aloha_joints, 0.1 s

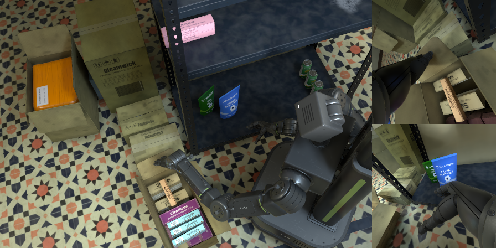R joints -41 14 -12 132 -12 -38 94, 330 -134 290, 47 65 -59, 69 -69 -21, 81, tips 13 -10 103, 18 89 104, 3 90 105, -11 90 102, -24 88 86. L joints 38 18 -34 68 22 -71 -2, 603 203 261, -15 29 -94, -91 33 25, 23, tips 47 -87 63, 22 -120 82, 4 -126 89, -15 -122 82, -34 -104 72. Torso joints 223. Camera 90 670 1998, 29 -37 -88, -87 -48 -9
[0.657, 0.323, -0.599, 1.189, 0.384, -1.234, -0.032, 0.29, 0.047, -0.087, 0.063, 0.022, -0.120, 0.082, 0.004, -0.126, 0.089, -0.015, -0.122, 0.082, -0.034, -0.104, 0.072, -0.711, 0.239, -0.217, 2.307, -0.207, -0.659, 1.637, 1.00, 0.013, -0.010, 0.103, 0.018, 0.089, 0.104, 0.003, 0.090, 0.105, -0.011, 0.090, 0.102, -0.024, 0.088, 0.086, 0.223]

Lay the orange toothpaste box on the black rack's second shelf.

[0.717, 0.229, -0.626, 0.990, 0.351, -1.124, -0.042, 0.30, 0.047, -0.087, 0.063, 0.022, -0.120, 0.081, 0.004, -0.129, 0.085, -0.015, -0.121, 0.082, -0.034, -0.104, 0.072, -0.711, 0.239, -0.217, 2.306, -0.207, -0.657, 1.638, 1.00, 0.013, -0.010, 0.103, 0.018, 0.089, 0.104, 0.003, 0.090, 0.105, -0.011, 0.090, 0.102, -0.024, 0.088, 0.086, 0.223]
